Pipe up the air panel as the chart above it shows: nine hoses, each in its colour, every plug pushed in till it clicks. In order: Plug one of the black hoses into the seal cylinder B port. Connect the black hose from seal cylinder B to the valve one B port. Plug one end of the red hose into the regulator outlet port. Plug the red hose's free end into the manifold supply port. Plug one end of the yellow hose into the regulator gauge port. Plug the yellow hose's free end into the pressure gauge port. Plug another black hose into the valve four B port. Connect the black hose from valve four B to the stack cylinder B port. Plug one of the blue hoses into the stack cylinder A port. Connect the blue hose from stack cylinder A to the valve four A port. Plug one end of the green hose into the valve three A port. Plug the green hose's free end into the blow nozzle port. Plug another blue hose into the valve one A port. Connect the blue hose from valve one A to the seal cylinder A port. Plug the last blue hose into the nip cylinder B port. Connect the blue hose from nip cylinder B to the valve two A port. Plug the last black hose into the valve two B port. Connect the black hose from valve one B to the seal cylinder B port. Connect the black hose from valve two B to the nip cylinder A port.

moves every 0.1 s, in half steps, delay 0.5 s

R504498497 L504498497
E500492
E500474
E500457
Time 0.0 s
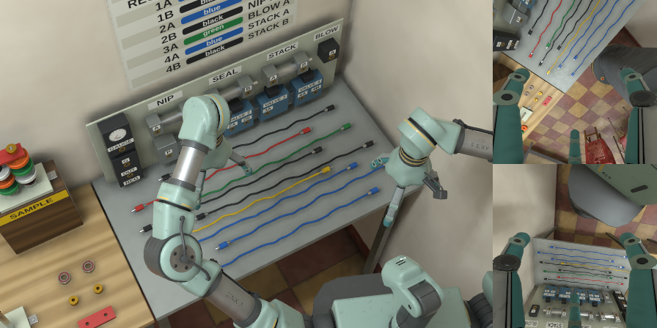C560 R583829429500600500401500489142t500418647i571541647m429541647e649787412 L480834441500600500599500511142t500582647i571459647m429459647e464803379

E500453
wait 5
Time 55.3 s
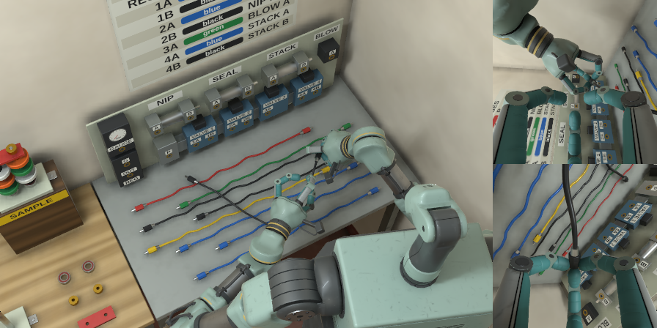C560 R548894494458580544450440562008t500483632i513507633m495502628e618881427 L537880465546500589549583474029t500523633i519489633m481489633e464876360

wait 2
Rt500511492i489486487 L508500501497498496500
L515502506493494491500
L527508513486486482500
L534514520481480475500
L541520525476478471500
L542524532476478471500
L535530541479482475500
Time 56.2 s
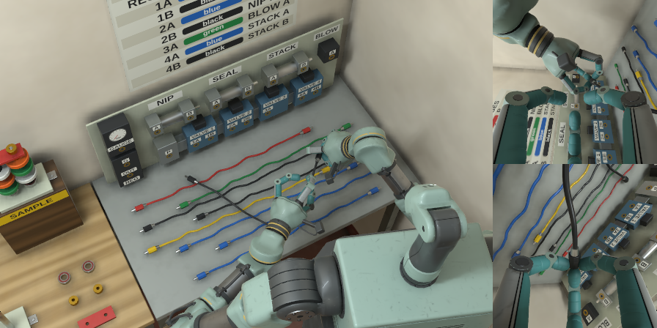C560 R548894494458580544450440562008t500483632i513507633m495502628e618881427 L537880465546500589550583474029t500523633i519489633m481489633e464876360

L524536551484486482500
L514538560
L508536567
L506528563e523506553
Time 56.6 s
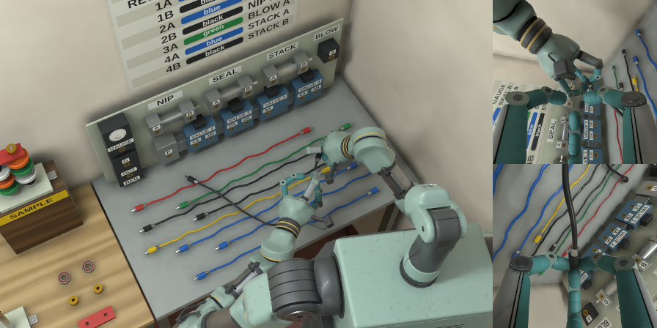C560 R548894494458580544450440562008t500483632i513507633m495502628e618881427 L541883468538503592561574472029t500523633i519489633m481489633e471882362

L505520555
L505510539
L505502525
Ri488487486m500501502 L505500511
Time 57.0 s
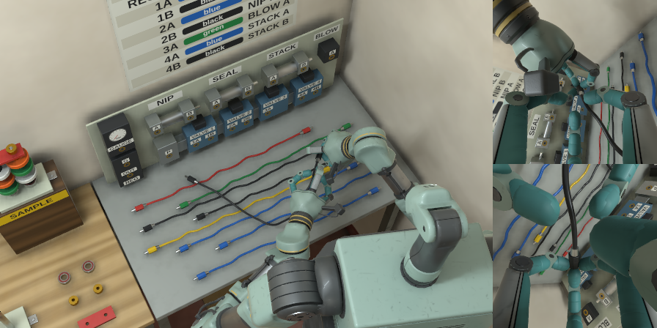C560 R548894494458580544450440562008t500483632i513507633m495502628e618881427 L546888476531508595572563471029t500523633i519489633m481489633e481888367

hold
hold
Lt500494500i496502500m504502500
hold
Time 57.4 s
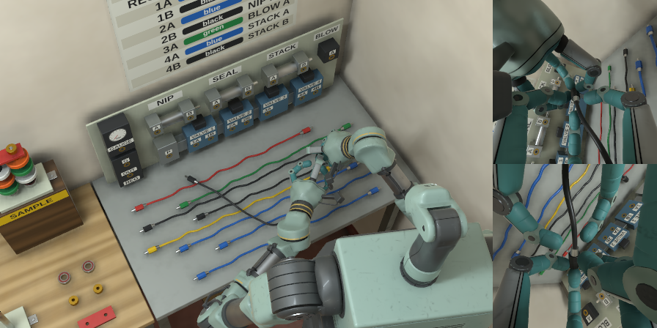C560 R548894494458580544450440562008t500483632i513507633m495502628e618881427 L546893486530509595572563471029t500523633i519489633m481489633e485889375

Lt500494500i496503500m504503500
Lt500496500i496503500m504503500
Lt500497500i496503500m504503500
Lt500496500i495502500m505502500
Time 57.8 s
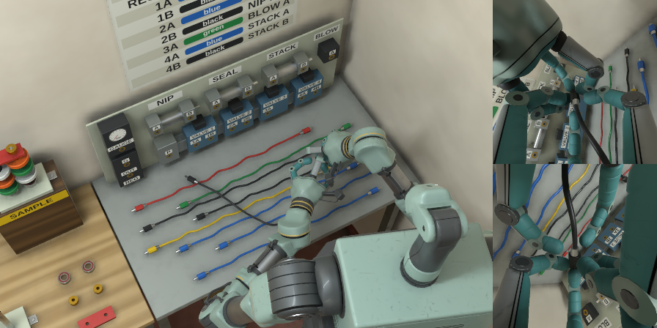C560 R548894494458580544450440562008t500483632i513507633m496502628e618881427 L547893487531509595572563471029t500523633i519489633m481489633e485889376

Lt500496500i495502500m505502500
Lt500496500i495502500m505502500
Lt500495500i496503500m505503500
Lt500501500i498502500m500500499
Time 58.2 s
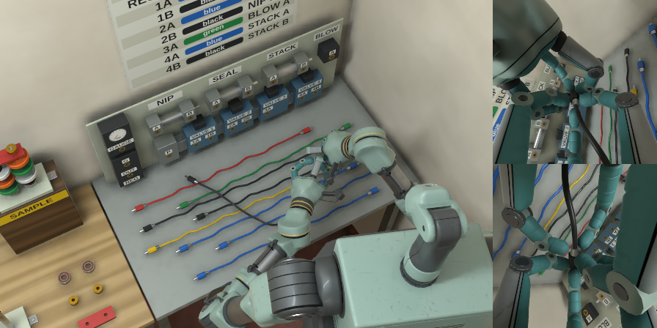C560 R548894494458580544450440562008t500483632i513507633m496502628e618881427 L547893487531509595572563471016t500516633i514492633m486492633e485889376

L502496498t500494495i492505493m508505493
Lt500487490i483510485m517510485
Lt500485490i483510484m518511485
Lt500487491i484509486m517510486
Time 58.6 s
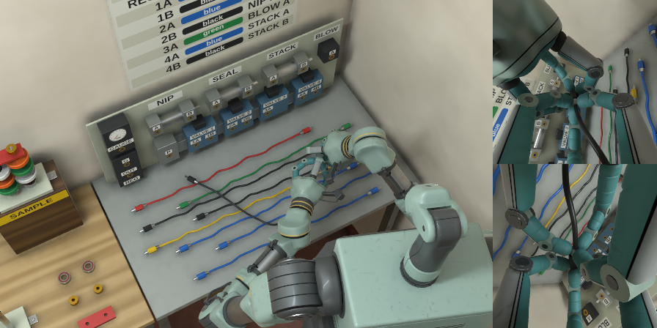C560 R548894494458580544450440562008t500483632i512507633m496502628e618881427 L547893487531509595572563471007t500512633i509494633m490494633e485889376

hold
hold
hold
hold
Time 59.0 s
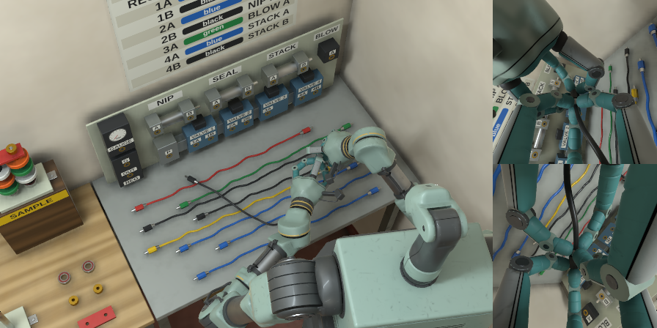C560 R548894494458580544450440562008t500483632i512507633m495502628e618881427 L546893487531509595572563471005t500511633i508495633m491494633e485889376

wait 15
Rt500507496i492492492
Rt500501499i498498499m500500501
Rt500499500i501501500m499501500
Rt500497500i503501500m498501500
Rt500496500i504502500m496502500
Rt500494500i506503500m492505501
Rt500488500i511506500m484510503
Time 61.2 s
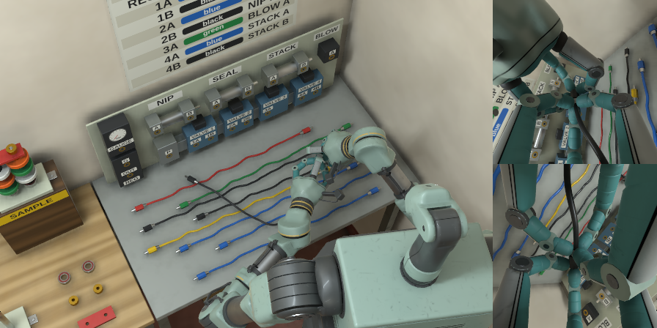C560 R548894494458580544450440562008t500483632i512507633m495502628e618881427 L546893487531509595572563471005t500511633i508495632m491494633e485889376

Rt500492500m485510503
Rt500496500m488507503
hold
Rm497502501
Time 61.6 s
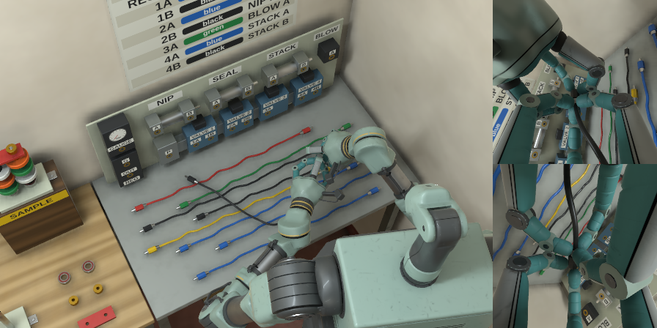C560 R548894494458580543450440562014t500480632i515509633m493503628e618881427 L547893487531509595572563471005t500511633i508495632m491494633e485889376

hold
R502496498
hold
hold
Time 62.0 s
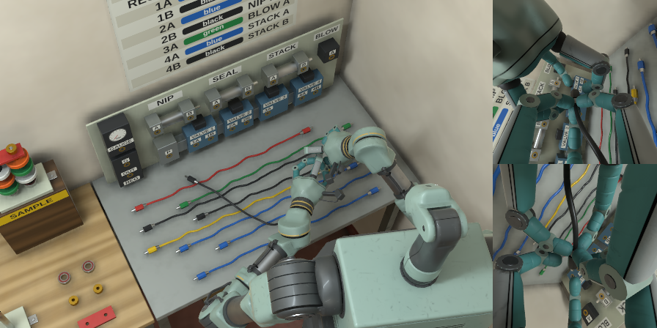C560 R548894494458580543450440562039t500471632i524514633m478513632e618881427 L547893487531509595572563471005t500511633i508495632m491494633e485889376

R502496496
R505492495
R507486491
R514474486
R525458477
R536450468502502502500 L500496500500498500500
R553454464503508506500 L496496503499494504500
R567474464507514511500 L486494512501488508500
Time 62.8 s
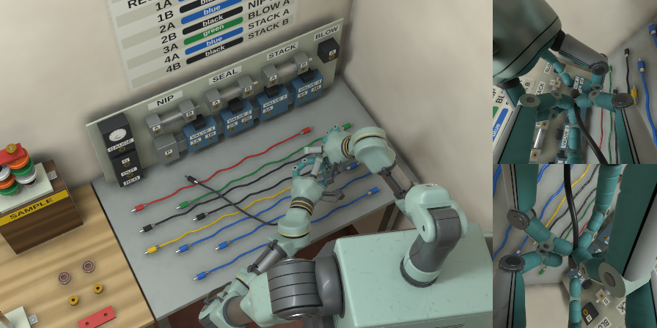C560 R548893494458580543450440562041t500471632i525515633m476514632e618881427 L547893487531509595572563471005t500511633i508495632m491494633e485889376

R585500468510522517500 L473490523500480514500
R596524472513526522500 L459488535501474520500
R606538473517532526500 L448486544501466526500
R610544476519534527500 L441486551502462529500e534506537
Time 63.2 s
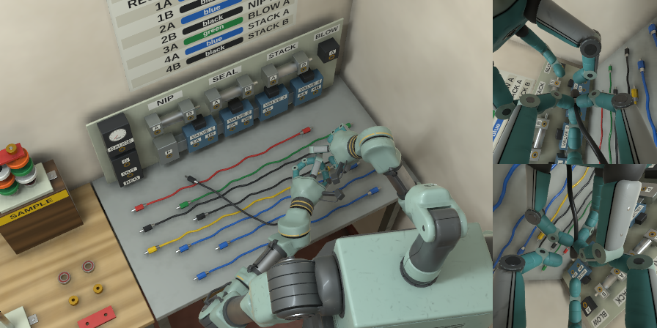C560 R552887491458579544451439562041t500471632i525515633m476514632e618882426 L546893487530509595572563471005t500511633i508495632m491494633e485889376

R612548476521534529500 L439484553502458531500e541506542
R610548476521534529500 L437482554502458531500
R610550476521534529500 L437484554502456533500
R608548475519534527500 L434482556502456533500
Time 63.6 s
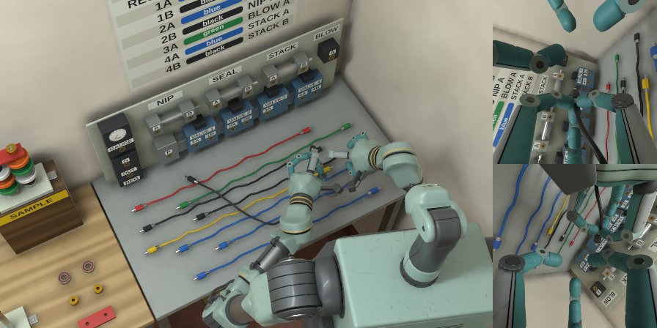C560 R563887487456574551462433564041t500471632i525515633m476514632e627887418 L542892490521510597571567477005t500511633i508495632m491494633e487889378

R604546477519534527500 L437486554502458533500t500486490i484510486m518511484
R591540479517530524500 L434484556502458531500
R571532483514524520500 L436486556502460531500e546488564
R548522488510516513500 L438486559503464527500t500487490i485510487m517510485e540482570
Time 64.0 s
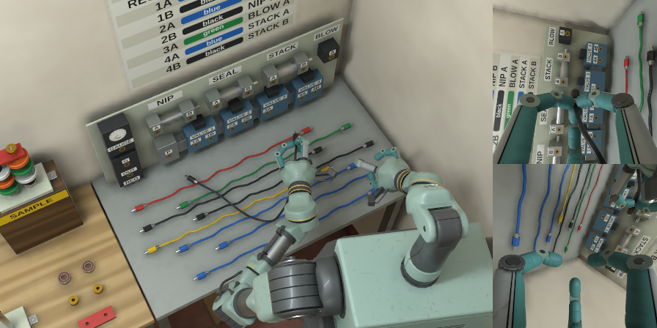C560 R583895483457559568488422561041t500471632i525515633m476514632e644894398 L531890500495510599561579495005t500511633i508495632m491494633e493890383

L442488561501470522500e527476572
L446490564500478516500
R502498498 L454492561501486510500
L463494554
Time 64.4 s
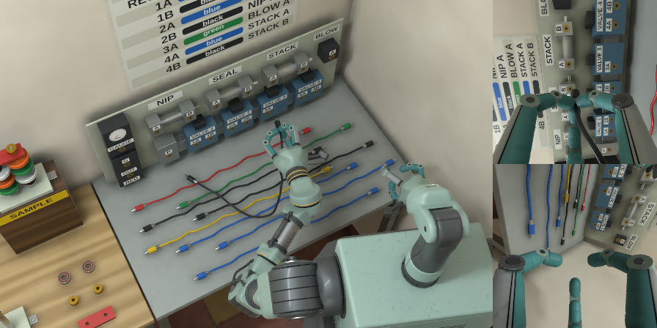C560 R599902480463546580510416553041t500471632i525515633m476514632e654895376 L520888509471506595545589508005t500511633i508495632m491494634e501890391

L475496541
L485498526
L490496513
hold
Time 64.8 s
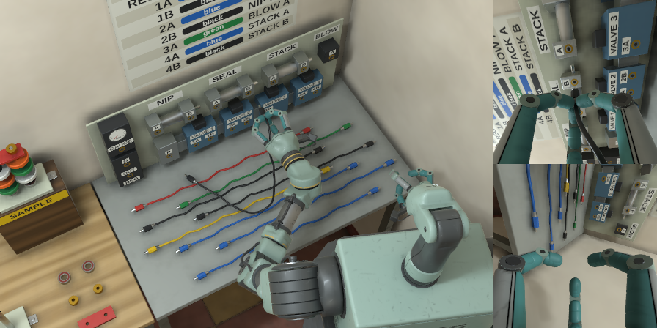C560 R604905479465542584517415550041t500471632i525515633m476514632e656894369 L510886520455501589532594515005t500511633i508495632m491494634e507887402

L498496500
hold
hold
hold
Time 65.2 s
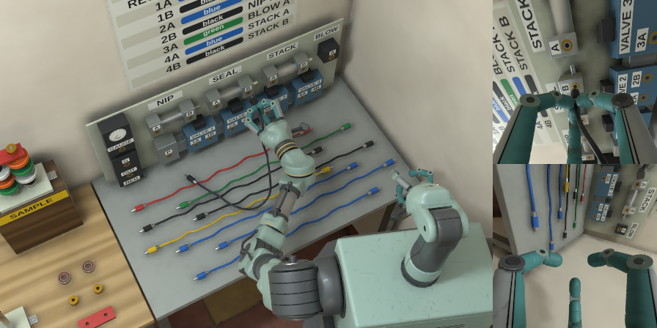C560 R604905479465542584517415550041t500471632i525515633m476514632e656894369 L506886526453500588530594516005t500511633i508495632m491494634e507884409

hold
R496498498
hold
hold
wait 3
